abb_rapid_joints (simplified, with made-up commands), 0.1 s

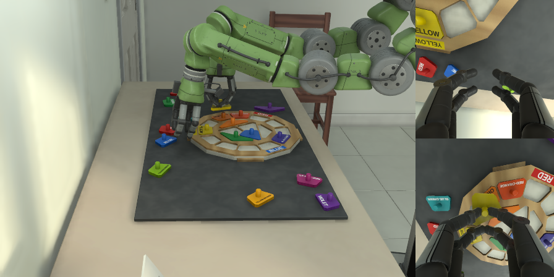R joints -17 33 36 43 122 145 -43, 618 -30 90, 0 0 -100, -100 -5 0, 7, tips 18 -11 145, 18 12 146, -18 5 143, -18 -5 143. L joints -2 31 42 35 135 120 71, 691 197 86, 19 7 -98, -36 93 0, 26, tips 19 21 146, 18 -21 147, -18 -21 146, -18 22 147. Torso joints 642. Base. Camera 430 1423 632, 14 -90 -42, -99 -16 2
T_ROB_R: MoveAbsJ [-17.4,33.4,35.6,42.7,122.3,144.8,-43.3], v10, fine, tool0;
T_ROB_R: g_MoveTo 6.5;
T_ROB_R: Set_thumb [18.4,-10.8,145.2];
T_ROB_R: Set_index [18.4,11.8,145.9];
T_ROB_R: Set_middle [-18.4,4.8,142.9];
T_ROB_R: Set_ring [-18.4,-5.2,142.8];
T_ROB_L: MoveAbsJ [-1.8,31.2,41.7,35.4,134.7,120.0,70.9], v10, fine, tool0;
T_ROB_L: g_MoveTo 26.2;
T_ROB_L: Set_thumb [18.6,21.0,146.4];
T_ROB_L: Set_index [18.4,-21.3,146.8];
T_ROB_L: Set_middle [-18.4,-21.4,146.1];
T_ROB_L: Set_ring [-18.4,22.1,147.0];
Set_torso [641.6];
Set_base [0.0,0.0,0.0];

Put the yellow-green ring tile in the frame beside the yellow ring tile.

T_ROB_R: MoveAbsJ [-21.2,34.0,32.5,46.3,120.3,147.5,-25.1], v300, fine, tool0;
T_ROB_R: g_MoveTo 0.0;
T_ROB_R: Set_thumb [18.4,8.8,135.1];
T_ROB_R: Set_index [18.4,-17.2,129.9];
T_ROB_R: Set_middle [-18.4,-16.7,130.4];
T_ROB_R: Set_ring [-18.4,16.3,130.3];
T_ROB_L: MoveAbsJ [2.2,35.6,36.6,34.9,137.5,113.8,72.0], v300, fine, tool0;
T_ROB_L: g_MoveTo 26.1;
T_ROB_L: Set_thumb [18.6,20.4,145.8];
T_ROB_L: Set_index [18.4,-21.2,146.9];
T_ROB_L: Set_middle [-18.4,-21.0,146.2];
T_ROB_L: Set_ring [-18.4,22.0,147.0];
Set_base [0.1,0.0,0.0];
